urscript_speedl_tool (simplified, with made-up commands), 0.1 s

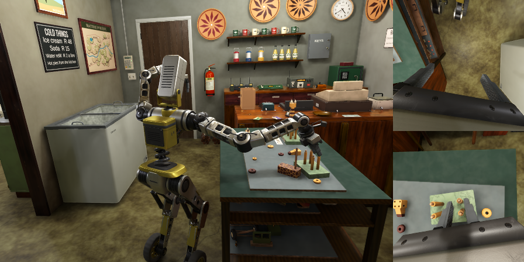R 587 503 1144, 50 86 9, 18 0 -98, 26. L -131 266 1908, 0 100 0, -86 0 52, 110. Base. Camera 635, -1 30 95, 100 5 0

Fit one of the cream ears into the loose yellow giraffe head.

right: speedl(in_tool([0.007, -0.136, -0.062, 0.05, 0.02, -0.08]), a=5)
right: rq_move(195)
left: speedl(in_tool([0.000, 0.000, 0.000, 0.00, 0.00, 0.00]), a=5)
left: rq_move(0)
set_base([0.000, 0.000, 0.00])
